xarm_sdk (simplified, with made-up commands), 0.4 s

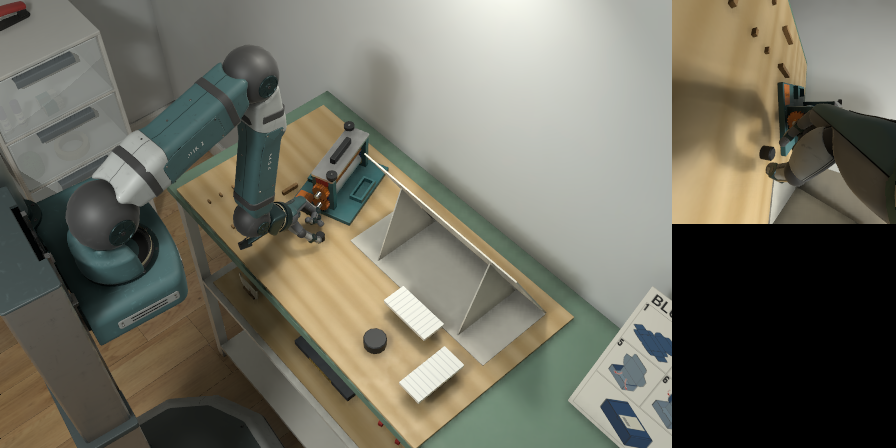R 499 66 40, 47 -39 -79, 64 77 0, 18, tips 15 24 124, 15 71 125, 6 43 74. Base. Camera -62 -895 1467, 33 52 -78, 83 -56 -2
arm.set_servo_cartesian([499.2, 66.4, 40.3, 179.8, 38.1, 140.0])
arm.set_gripper_position(162)
arm.move_thumb(15.0, 23.7, 123.9)
arm.move_index(15.5, 70.7, 125.2)
arm.move_middle(6.5, 43.3, 74.0)
base.move(0.0, 0.0, 0.0)

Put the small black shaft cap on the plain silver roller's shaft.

arm.set_servo_cartesian([500.9, 65.3, 23.9, 179.8, 38.0, 140.0])
arm.set_gripper_position(164)
arm.move_thumb(15.1, 23.5, 123.9)
arm.move_index(15.5, 70.5, 125.2)
arm.move_middle(6.5, 43.5, 74.1)
